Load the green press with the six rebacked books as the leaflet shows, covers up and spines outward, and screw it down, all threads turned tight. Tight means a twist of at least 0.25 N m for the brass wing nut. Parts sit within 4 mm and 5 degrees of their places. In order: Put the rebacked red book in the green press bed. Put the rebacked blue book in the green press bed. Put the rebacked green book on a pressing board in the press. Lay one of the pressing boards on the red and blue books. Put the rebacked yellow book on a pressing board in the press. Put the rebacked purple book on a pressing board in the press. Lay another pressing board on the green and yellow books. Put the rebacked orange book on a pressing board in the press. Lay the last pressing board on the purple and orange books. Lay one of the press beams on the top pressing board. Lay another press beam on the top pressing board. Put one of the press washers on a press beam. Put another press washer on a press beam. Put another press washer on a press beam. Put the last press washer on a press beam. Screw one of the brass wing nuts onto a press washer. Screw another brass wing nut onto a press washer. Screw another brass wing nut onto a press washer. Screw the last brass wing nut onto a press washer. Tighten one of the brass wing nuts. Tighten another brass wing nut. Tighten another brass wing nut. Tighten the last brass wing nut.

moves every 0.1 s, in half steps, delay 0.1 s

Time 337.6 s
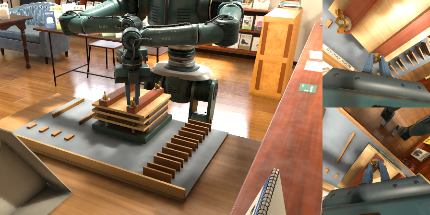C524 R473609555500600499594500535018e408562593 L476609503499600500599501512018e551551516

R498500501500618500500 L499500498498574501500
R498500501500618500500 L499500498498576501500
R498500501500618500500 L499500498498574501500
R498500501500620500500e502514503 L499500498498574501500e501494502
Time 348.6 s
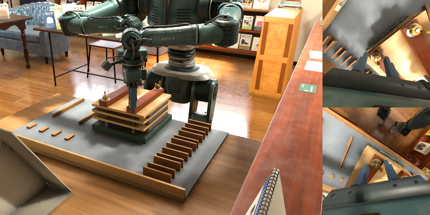C524 R473609555500600499594500534044e408562593 L476609502499600499478501598043e551551516

R500500500500500500493 L500500500500500500500
R500500500500500500493 L500500500500500500493
R500500500500500500493
R502500499500502500493 L500500500500500500493
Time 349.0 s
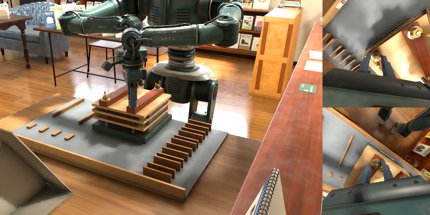C524 R473609555500600499593500536030e408562593 L476609502499600499476501597029e551551516

R500500500500502500493
R500500500500500500493 L500500500500500500493
hold
R499500498500500500493
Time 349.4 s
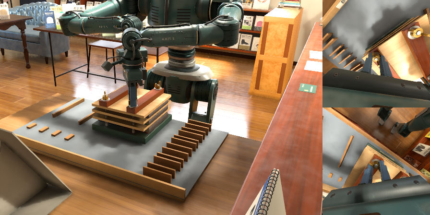C524 R473609555500600499594500535020e408562593 L476609502499600499475501597020e551551516

R499500498500508500500 L500500500500508500500
R499500498500544500500 L500500500500542500493
R499500498500584500500e503506500 L498500501500576500504
R499500498500604500500 L498500501499594498500
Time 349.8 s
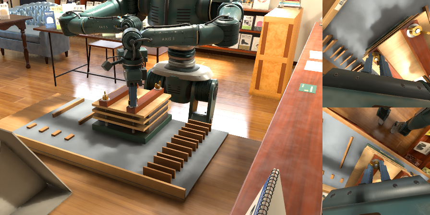C524 R473609555500600499597500525019e408562593 L476609502499600500486500599019e551551516

R497500500500608500500 L498500501499598498500
R497500500500608500500 L498500501500600500500
R497500500500608500500e502510503 L498500501500600500500e502494496
R498500501500608500500 L500502503500600500500
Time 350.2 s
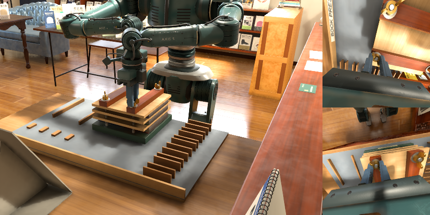C524 R473609555500600499588500453019e408565593 L476609503499600500551501586019e551551516

R498500501500602500500 L500502503498594501500
R498500501500568500500 L500502503500564500500
hold
L500500503500510500500
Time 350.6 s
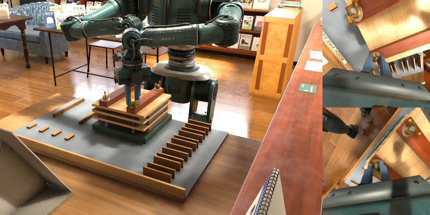C524 R473609555500600499543499410020e409567594 L476609503499600500590501544020e551551516

R497500500500506500500
R497500500500510500500 L500500503500508500500
R498500501500526500500 L500500503500514500500
R498500501500540500500 L500500503500520500500
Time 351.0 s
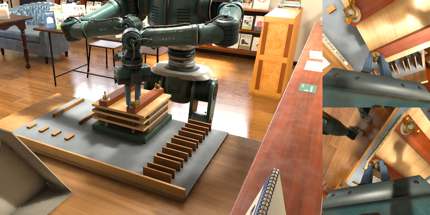C524 R473609555500600499539499408020e409568594 L476609503499600500591501541020e551551516

R498500501500532500500
L500500503500510500500
hold
hold
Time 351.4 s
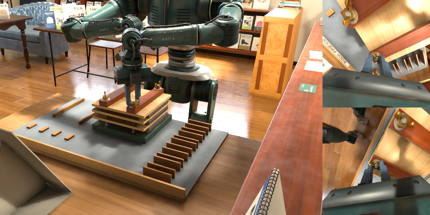C524 R473609555500600499525499403020e409569594 L476609503499600500593501536020e551551516

R498500501500526500500 L500500503500526500500
R498500501500542500500 L500500503500542500500e500496500
R498500501500534500504 L500500503500536500500
hold
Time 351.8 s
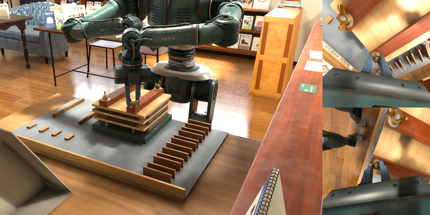C524 R473609555500600499510499401020e409569594 L476609503499600500598501522020e551551516

hold
hold
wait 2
R498500501500526500500 L500500503500526500500
R498500501500542500500 L500500503500542500500
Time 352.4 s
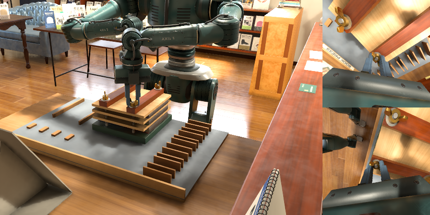C524 R473609555500600499507499400020e409569594 L476609503499600500598501518020e551550516

R498500501500536500500 L500500503500536500500
R498500501500520500504
R497500500500514500504 L500500503500510500504
hold
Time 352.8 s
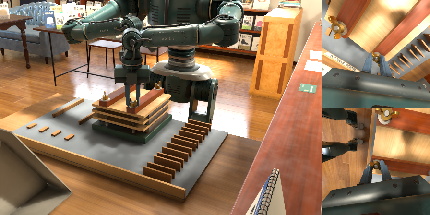C524 R473609555500600499493499400024e410570595 L476609503499600500600501503021e551550516

hold
hold
L501500504500526500500
L501500504500542500500
L502500503500536500500
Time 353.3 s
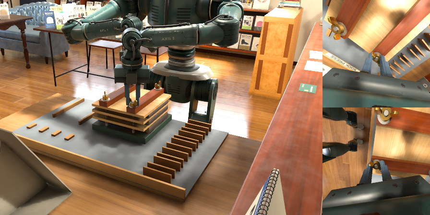C524 R473609555500600499492499400024e410570595 L476609503499600500600501498021e551550516

R497500500500510500504 L502500503500522500504
hold
L501500504500514500504
hold
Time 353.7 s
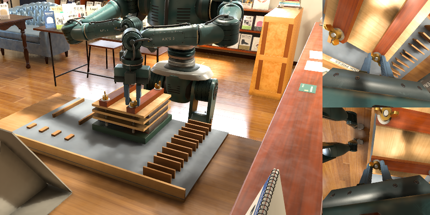C524 R473609555501600499492499400024e410570595 L476609503499600500599501487025e551551516

hold
R497500500500510500520 L501500504500512500519
hold
L502500499
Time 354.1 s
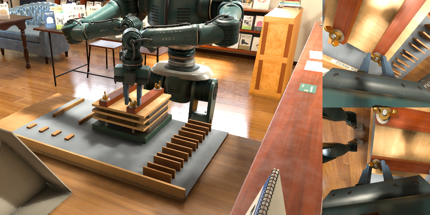C524 R472609555500600499490499401033e410570595 L476610503499600500599501484034e551551516

hold
R500486500e498488494 L500492497
R501462502e492460486 L500478500e500482500
R492448499500484500500e490444487 L503460500500496500500
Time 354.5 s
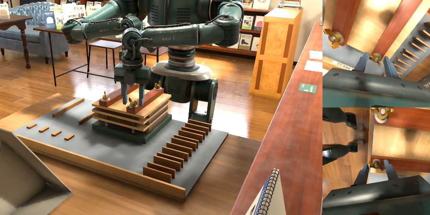C524 R472608555501600499488499401044e409570594 L477609503499600500598501482044e552551516

R479448496500456500500e482434499 L508446501500490500500
R465462491500428500500e474440512 L518450504500474500500
R453482489500406500500e473460524 L533470507500454500500
R447496488500392500500 L549490510500436500500
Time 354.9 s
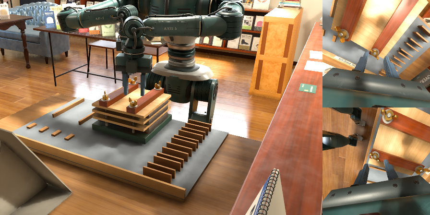C524 R469598554500600499516499401044e405557594 L478600503499600499600501490044e554545515

R446500486500388500500 L555498513502426499500
R449498487500386500500 L557500514502420499500
R454498483500386500500 L554498514502418499500
R460498481498386501500 L549498517500418500500
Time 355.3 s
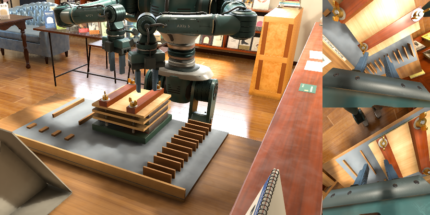C524 R458598552501600499582499442044e400554600 L489598506499600499591501540044e565545514

R463498478498386501500 L543500520500418500500e543496500
R467498477500386500500 L538502523502420499500e537494502
R468500479500386500500 L536500523503420500500e535496503
R473502475500386500500 L532500525502420499500
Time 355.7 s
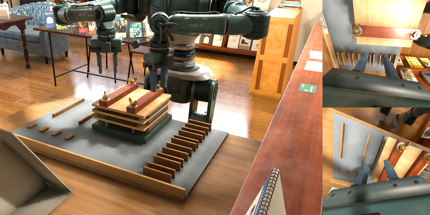C524 R450597547501600499598499521044e399553603 L499598510499600499553501585044e575544514

R481502472498386501500 L528502529500418500500
R490502467498386501500e509488483 L519504534500418500500
R493502465498386501500 L511504537502418499500
R497502464500388500500 L504504540502418499500
